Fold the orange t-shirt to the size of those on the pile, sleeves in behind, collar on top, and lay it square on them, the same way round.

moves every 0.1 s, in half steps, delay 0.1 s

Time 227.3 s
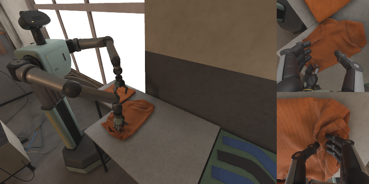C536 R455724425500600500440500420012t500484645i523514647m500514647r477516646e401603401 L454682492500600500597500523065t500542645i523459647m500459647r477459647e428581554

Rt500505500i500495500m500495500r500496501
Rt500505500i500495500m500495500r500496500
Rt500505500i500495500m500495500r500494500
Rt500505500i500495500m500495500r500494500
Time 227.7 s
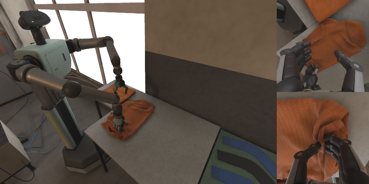C536 R454724424500600500440500420003t500489645i523509647m500509647r477511647e401603400 L454682492500600500597500523065t500542645i523459647m500459647r477459647e428581554

Rt500505500i500494500m500494500r500495500
Rt500506499i500494499m500493499r500494499
Rt500502499i500494500m500492499r500494500
Ri500495499m500496498r500495500
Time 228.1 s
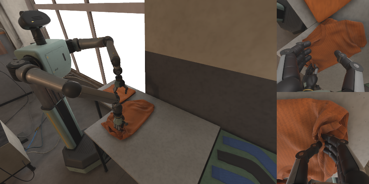C536 R454724425500600500440500420001t500489646i523504647m500508649r477505647e401603400 L454682492500600500597500523065t500542645i523459647m500459647r477459647e428581554

R496498500t500505498i500499499m500495498r500500499
Rt500510496i500497498m500493497r500499498
Rt500514494i500496497m500491496r500497498
Rt500515493i500494497m500489495r500496498
hold
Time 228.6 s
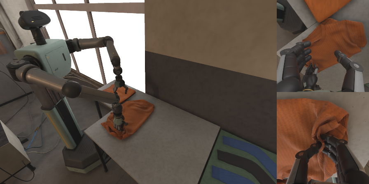C536 R454724424500600500440500420001t500490646i523502646m500508648r477502645e401603400 L454682492500600500597500523065t500542645i523459647m500459647r477459647e428581554

Rt500514494
hold
hold
hold
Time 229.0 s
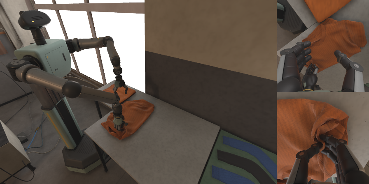C536 R454724424500600500440500420000t500492645i523500645m500510649r477500644e401603400 L454682492500600500597500523065t500542645i523459647m500459647r477459647e428581554

hold
R496492500m500487495
R494486498
R494480492
R490478490
R488476486
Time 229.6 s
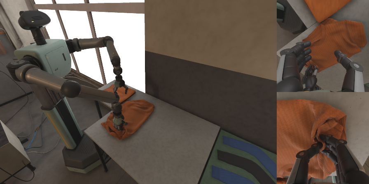C536 R453721424500600500440500420000t500492645i523500645m500510649r477500644e401600397 L454682492500600500597500523065t500542645i523459647m500459647r477459647e428581554

R488478484
R486482482
R484484480
R482486476i500497499
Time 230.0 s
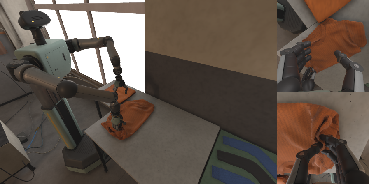C536 R451718420500600500440500420000t500492645i523500645m500510649r477500644e399597391 L454682492500600500597500523065t500542645i523459647m500459647r477459647e428581554

R482488472
R482492470
R482494472
R480496474
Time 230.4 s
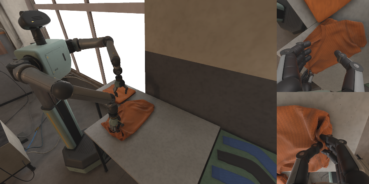C536 R448716414500600500440500420000t500492645i523500645m500510649r477500644e396595385 L454682492500600500597500523065t500542645i523459647m500459647r477459647e428581554

R482500474
R482504474
R484508474
R484510478
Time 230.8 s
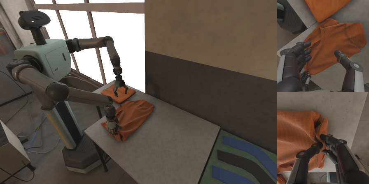C536 R444716408500600500440500420000t500492645i523500646m500510649r477500644e394594381 L454682492500600500597500523065t500542645i523459647m500459647r477459647e428581554

R486510480
R490508486
R494504492
R496502496
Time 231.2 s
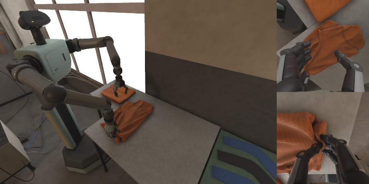C536 R442719404500600500440500420000t500492645i523500646m500510649r477500644e392595379 L454682492500600500597500523065t500542645i523459647m500459647r477459647e428581554

hold
R496498500
hold
R498498502
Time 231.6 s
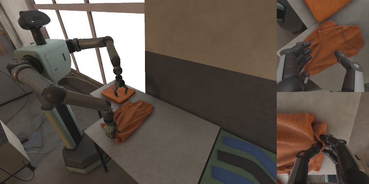C536 R442719403500600500440500420000t500492645i523500645m500510649r477499644e392595378 L454682492500600500597500523065t500542645i523459647m500459647r477459647e428581554

R500500506
R502504510
R502506512
R504510514
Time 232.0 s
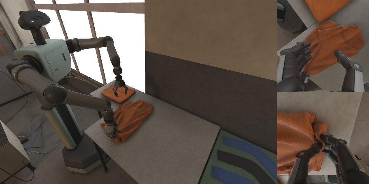C536 R443720405500600500440500420000t500492645i523500645m500510649r477500644e393596380 L454682492500600500597500523065t500542645i523459647m500459647r477459647e428581554

R504512514
R502512512
R500510510
R500510508m500487495
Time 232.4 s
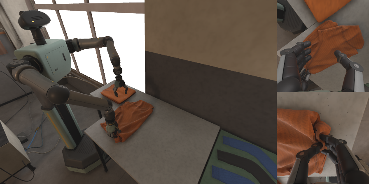C536 R444723407500600500440500420000t500492645i523500645m500510649r477500644e394599383 L454682492500600500597500523065t500542645i523459647m500459647r477459647e428581554

Rt500507496i500502500m500491496r500503501
Rt500498499i500510501m500499497r500510502
Rt500492499i500514501m500504497r500515502
Rt500491500i500514501m500505498
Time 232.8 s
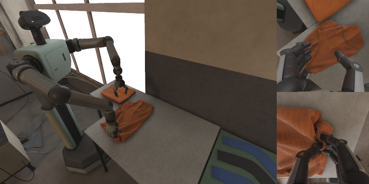C536 R444724408500600500440500420001t500492645i523505646m500511648r477505645e394600383 L454682492500600500597500523065t500542645i523459647m500459647r477459647e428581554

Rt500490500i500509500m500505499r500508501
Rt500495500i500504500m500503500
Rt500498500
Rt500498500i500502500m500502500r500503500
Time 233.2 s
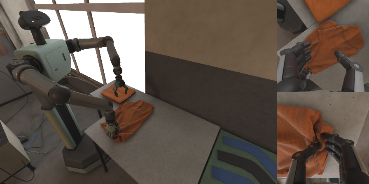C536 R444724408500600500440500420015t500483644i523515646m500515646r477515646e394600383 L454682492500600500597500523065t500542645i523459647m500459647r477459647e428581554

R496498498t500497500i500503500m500503500r500503500
R494496498
R494494498t500495500i500505500m500505500r500505500
R496490498t500498500i500502500m500502500r500503500
